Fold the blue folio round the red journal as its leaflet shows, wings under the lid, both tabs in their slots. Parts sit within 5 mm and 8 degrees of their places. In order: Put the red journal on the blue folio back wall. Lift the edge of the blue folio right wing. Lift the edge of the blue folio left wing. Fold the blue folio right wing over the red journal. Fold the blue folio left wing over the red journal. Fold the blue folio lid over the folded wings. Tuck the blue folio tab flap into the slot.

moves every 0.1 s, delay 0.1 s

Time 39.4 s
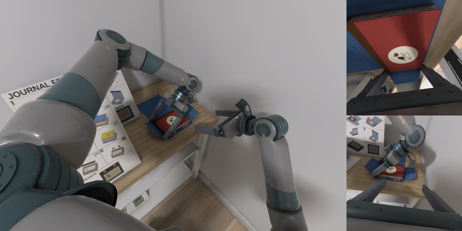C546 R538624364449558564578500563128e585638256 L482642365445570454563499422115e451549372 E532546

hold
hold
R499500501500500501500 L501493499502500499500
R498501505498499502500 L503482501505499495500
R496503511497499504500 L507472504508499490500
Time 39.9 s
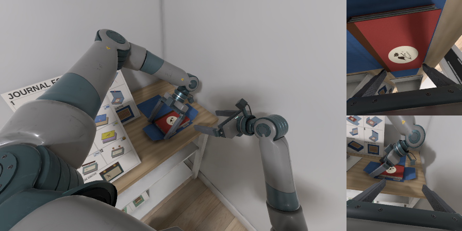C546 R538624365449558564578500563128e585638256 L482642365445570455563500422128e451549372 E532546

R493504517495499505500 L510467509510498485500
R491506523494500507500 L514474514510498482488e467475494
R490507527493500507500 L516485520510498480500
R488508528493499507500 L519495523509498479463
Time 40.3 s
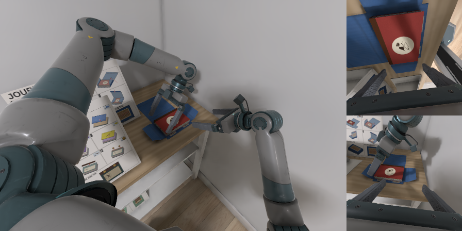C546 R536626370445558560577508563128e583635261 L485632368457582462564498423126e440540371 E532546

R487507528494499506500 L520500525509497479500
R484507525496500505500 L520502525509497479473
R483507523498500503500 L520502525509497479500
R482507520 L519502524509498479473
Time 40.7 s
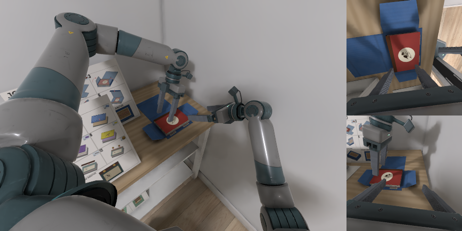C546 R531628380439558554575519563128e579630269 L492631377481594471565490425062e430538368 E532546

R482506519 L519502525509498478500
R483505516500501500500 L517506522508498481465
R486504512 L513511516506498486500
R491502508 L508513509504499491500
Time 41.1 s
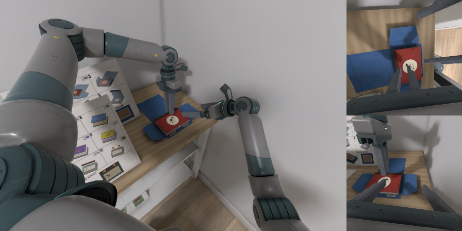C546 R525631388438558554575521563128e575627274 L498632386506598481563482425005e420541366 E532546

hold
L502503501
hold
hold
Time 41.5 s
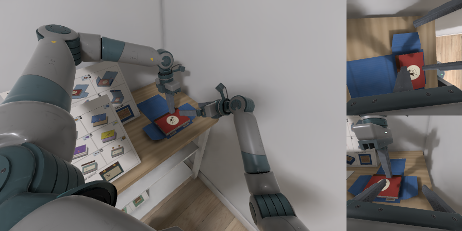C546 R523632390439558554575521563128e573626275 L500636389513598484562479425000e417544365 E532546

hold
R499509498 L500503498e503499501
R499518497 L500506498
R496518493 L501509498
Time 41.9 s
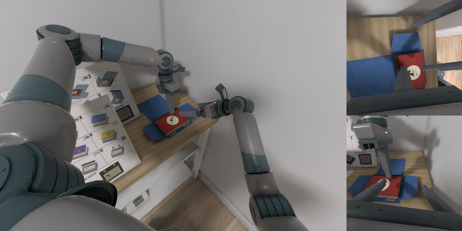C546 R522633390439558554575521563128e573626275 L500637389514598484562479425000e418544365 E532546

R493508491 L501509498
R492495491
R493487493
R494482495
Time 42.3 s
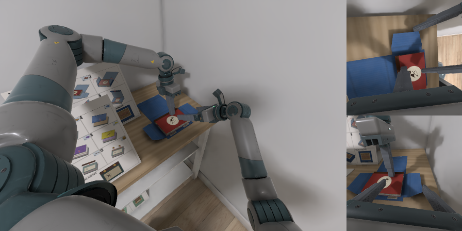C546 R521636388439557555575521563128e571629273 L501639389513598484562479425000e418544366 E532546

R493481494e494498505
R492481493e494498504
R491482491500500500500
R488484489501500499500
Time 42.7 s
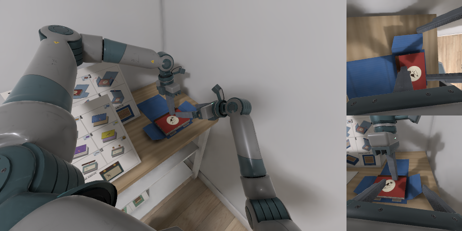C546 R518630386439558554575521563128e570629274 L501639389513598484562479425000e419544366 E532546

R485486487502500498500
R482489485503500497500
R481493484504500496500
R481498483504500496500
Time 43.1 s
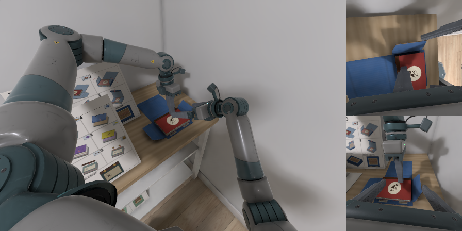C546 R513625382441558556576517563128e568630273 L501639389513598484562479425000e419544366 E532546

R480503482504500495500
R480508482504500495500
R481511483504499495500
R484516486503499496500e500510487
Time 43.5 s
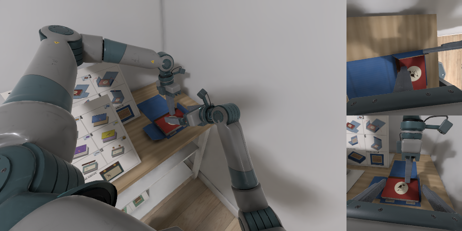C546 R506627376445559559577509563128e565634269 L501639389513598484562479425000e419544366 E532546

R487519488503499497500e508507489
R490521491e509507490
R494520494
R497515496499500500500
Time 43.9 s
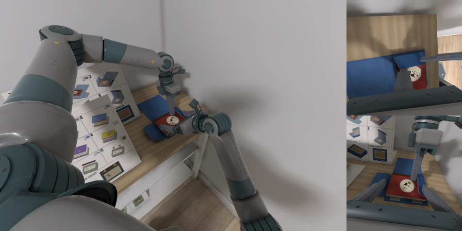C545 R501632373447558562577502564128e566637265 L501639389513598484563480425000e419544366 E532546

R497514496
hold
hold
hold
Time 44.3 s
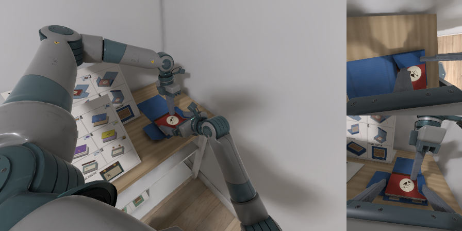C545 R501634373448557564577499563128e567638263 L500639389513598485563480425000e419544366 E532546

hold
hold
hold
hold
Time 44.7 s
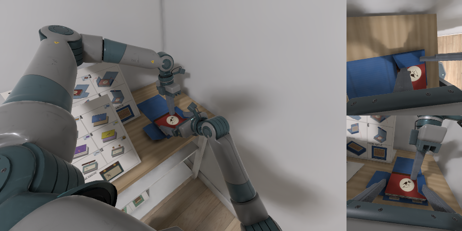C545 R501634373449557564577499563128e567638263 L500639389513598484562480425000e419544366 E532546

hold
R497510496
R497512496
R497514496
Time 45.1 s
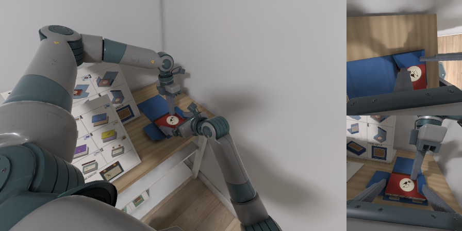C545 R501634373449557564577499563128e567638263 L500639389513598484562480425000e418544366 E532546

R497514496
hold
hold
hold
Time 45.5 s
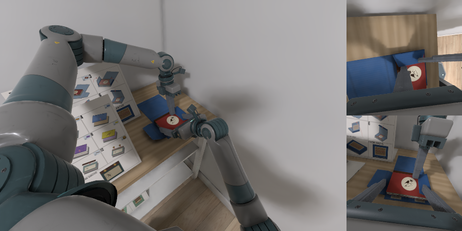C545 R501637372448558563577501564128e566639262 L501639389513598484562479425000e419544367 E532546

hold
L501496499
L502489500
L508489505
L514494509
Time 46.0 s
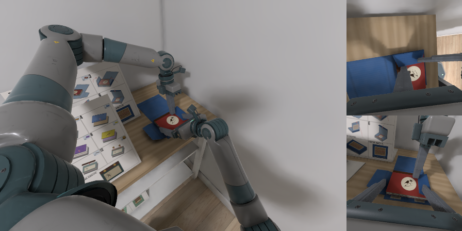C546 R501636372448557563577500564128e566639262 L501637389513598484562479425000e419544366 E532546

L513505508
R501505499 L508511505
R500495498497500501500 L502510502
R496482494498500499500 L500505500
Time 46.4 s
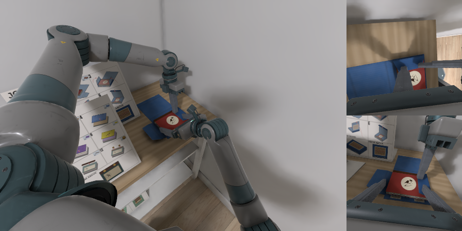C546 R500637372448558563577500564128e566639262 L504638392513598484562479425000e423545368 E532546

R485472485503500495500
R472470476508500490485
R460480466511500486500e491500501
R455492464512500485481e490502498
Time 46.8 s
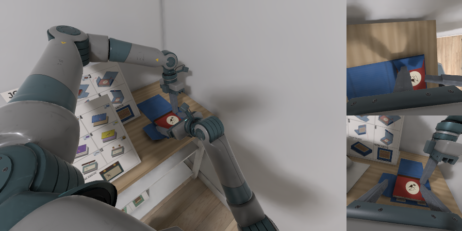C546 R494629366452558566577491564113e564638264 L505638392514598484562479425000e423545368 E532546

R464510471510500488500e492506491
R476524481507500492495e499508488
R492530493e508507489
R502526500
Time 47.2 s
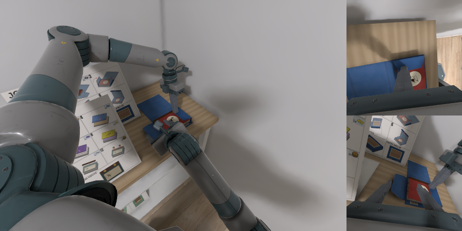C545 R483632357461557573574473561089e562640261 L505638392514598484562479425000e423545368 E532546

R507512504
R507496505
R507484505
R507480505
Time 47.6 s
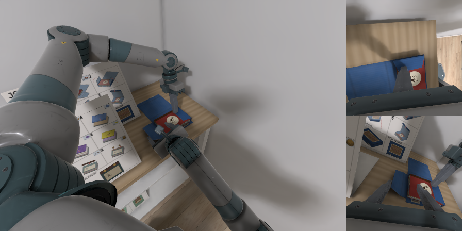C545 R484636359461556573574473561089e565641260 L505638392514598484562479425000e423545368 E532546

R508480506
R509480507
R512482509499500502500
R515484511497500504500
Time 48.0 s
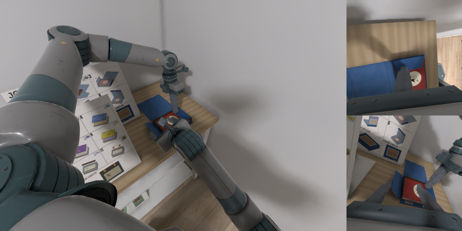C546 R487629361461557572574473561089e566638264 L505638392514598484562479425000e423545368 E532546

R518488514496500506500
R520492516495500506500
R521498517494500507500
R522503517494500507500
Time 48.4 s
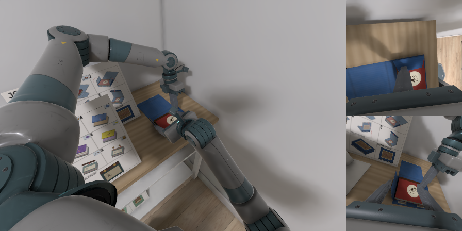C546 R493625366457558569576481563089e569634267 L505638392514598484562479425000e423545368 E532546

R523508517494500508500
R522512516494500508500
R519517514494500508500
R515521511495501506500
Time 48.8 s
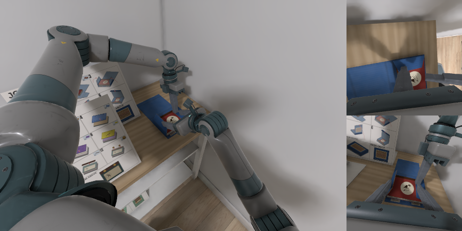C546 R501628372451558565577494564089e574633268 L505638392514598484562479425000e423545368 E532546

R511525508496501504500
R507525504
R503517501
R501508500
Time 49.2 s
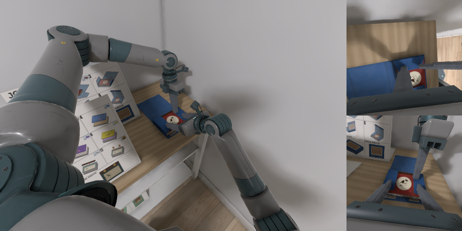C546 R504636375448559562577501564089e576634266 L505638392514598484562479425000e423545368 E532546

R500505499
hold
hold
R501510498
R501515498 L499502499
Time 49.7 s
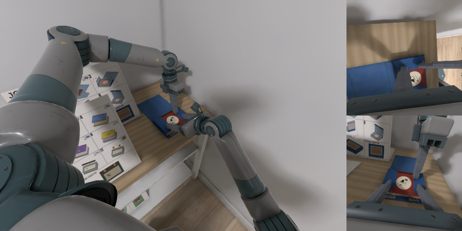C545 R504637375448558563577500563089e576634266 L505638392514598484562479425000e423545368 E532546

L499494499
R501516498 L497484500
L488477506501500502500
L479477513503500503522e488487495
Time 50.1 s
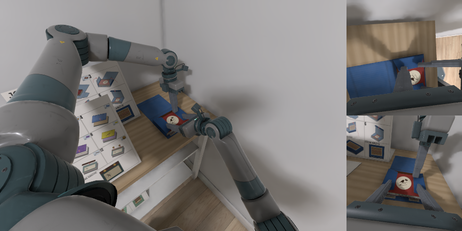C545 R504637375447556564577500564089e576635265 L504636393513598484562479425000e422544368 E532546

L469488520504500504500e487491495
L464500524504500504540e486498495
L461508526505500504528e485503495
L461510527505500504529e486503495
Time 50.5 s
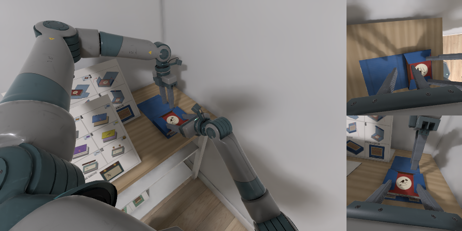C545 R504637376447555564577500564089e576635265 L493632400509599489563485424050e418541366 E532546

L461510527505500505500
L461510527505500505540
L464510524505501504540
L469509521505500504520
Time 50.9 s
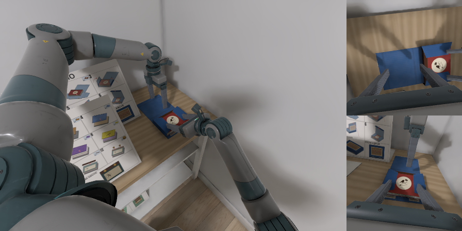C545 R504637375447555564577500564089e576635265 L480636409504600494564493423118e413543364 E532546

L480505514
hold
hold
hold
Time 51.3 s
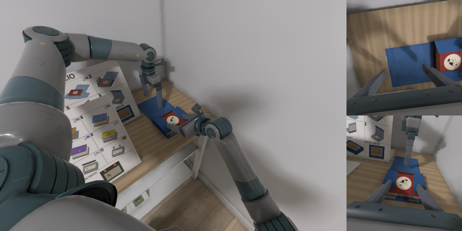C545 R504637375447555564577500564089e576635265 L473638414502600498564497423128e410544363 E532546

hold
hold
L500500500
L501500500
hold
L501500500
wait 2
L500506500
L500513500
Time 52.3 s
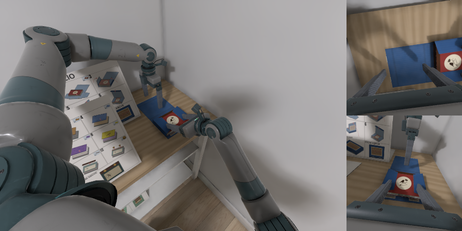C545 R504637375447555564577500564089e576635265 L473638414501600498564498423128e410544363 E532546

L500518500
L500519500500501500500
L501513499
L503506497
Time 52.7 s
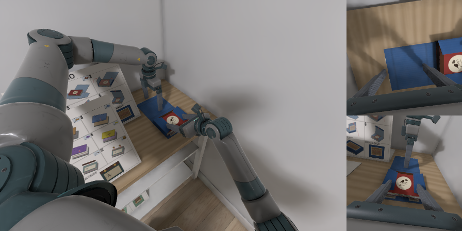C545 R504637375447556564577500564089e576635265 L473644414501600498564498423128e411546364 E532546

L504502495
L505501494
L504496494
L503491496
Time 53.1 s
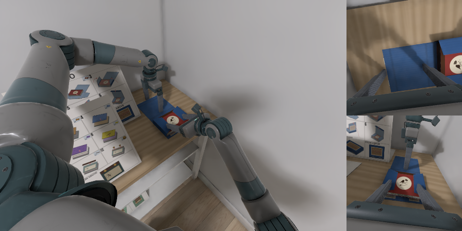C545 R504637375447556564577500564089e577635265 L474645413501600499563499423128e412547364 E532546

L503484496e499492499
L503480495e499490499
L504478495
L505479494
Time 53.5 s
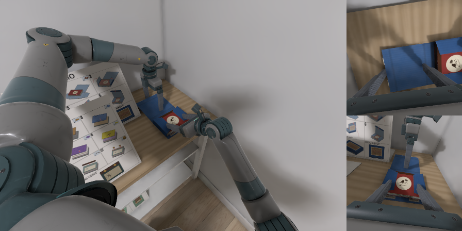C545 R505637375447556564577500564089e577635264 L474640413501600499563499423128e411544363 E532546

L505479493
L506479492
L507479491
L507480490
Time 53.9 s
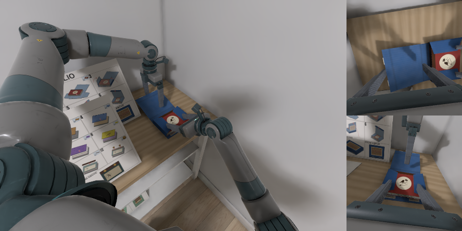C545 R505637375447556564577500564089e577635264 L475633412501600499563499423128e410541363 E532546

L508481490
L509481489
L510481487
L511481486
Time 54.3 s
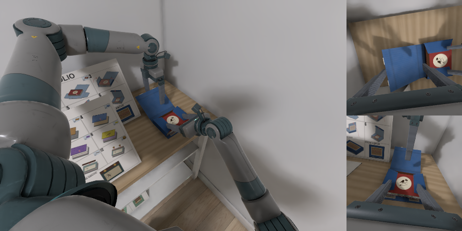C545 R505637375447556564577500564089e577635264 L477626409500600500563499423128e409538362 E532546

L512481484
L514482483
L516481480e504489500
L518481477
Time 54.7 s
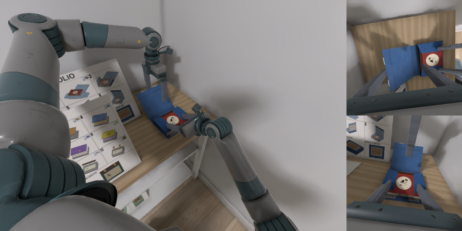C545 R505637375447556564577500564089e577635265 L481619405500600499563499423128e409536362 E532546

L522479473
L525483469
L522500473
L516518481500500500481
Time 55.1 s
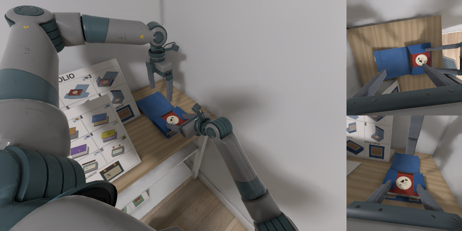C545 R504637375447556564577500564089e577635265 L488613396501600499563498423128e411532362 E532546

L505528494
L497527503500500500460
L492524510500500501468
L490522511501500501460e499508501
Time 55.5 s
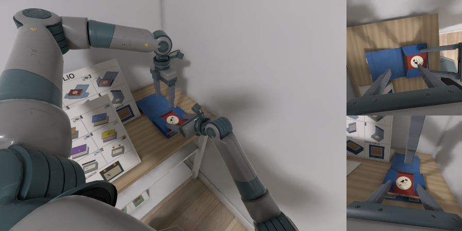C545 R504637375447556564577500564089e576635265 L491620392501600499563498423088e413534363 E532546

L491521511501500501468e500506501
L491518511
L494512508501500500500
hold
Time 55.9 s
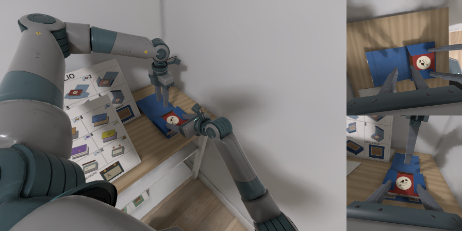C545 R504637375447556564577500564089e576635265 L488627396500600499563499423045e413537364 E532546

hold
L500500500500500500460
L500500500500500500460
L500500500500500500485
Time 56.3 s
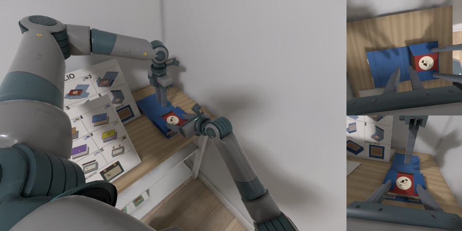C545 R504637375447556564577500564089e576635265 L487629398500600500563500423015e412538364 E532546

hold
hold
hold
L494501507499500499500
L487502516498500498530
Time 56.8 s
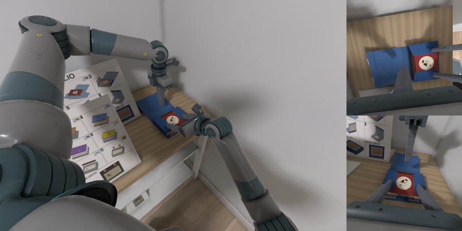C545 R504637375447556564577500564089e576635265 L486629398500600500563500423000e412538364 E532546

L481503523497500498500
L479504526497500497540
L479504526497500497534
L479505526497500497540
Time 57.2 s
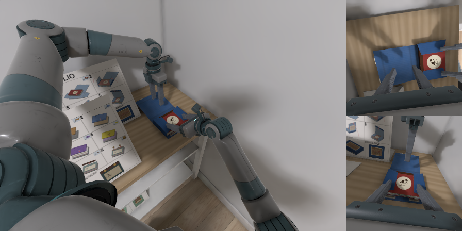C545 R504637375447556564577500564089e576635265 L480630405503600496563495423064e410540363 E532546

L480509524497500498500
L482517521497500498534
L490524512
L498527502e506508503
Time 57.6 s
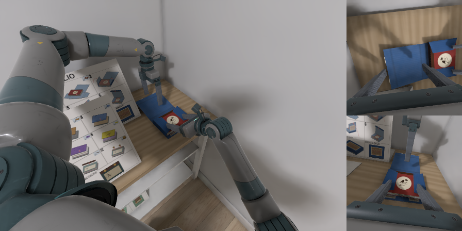C545 R504637375447556564577500564089e576635265 L473634414506599492563490423128e410543363 E532546

L505516494e504503502
L508502491
L508488492
L506481493
